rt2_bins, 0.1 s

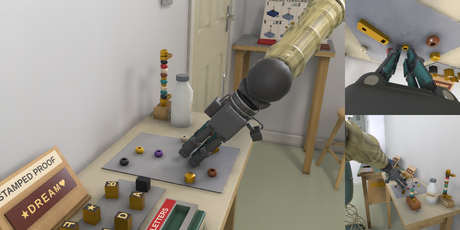R 606 -151 30, 62 12 -78, -18 98 1, 17. Camera 327 518 399, 41 -83 -36, -89 -45 2

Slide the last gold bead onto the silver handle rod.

0 128 128 128 128 128 128 241
